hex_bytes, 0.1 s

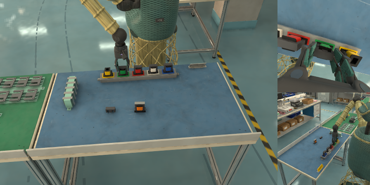R -140 933 1196, -1 100 0, -100 -1 -5, 54. Base. Camera 1027, -3 70 71, 100 4 0

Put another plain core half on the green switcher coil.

8068078198008008009A1800800800
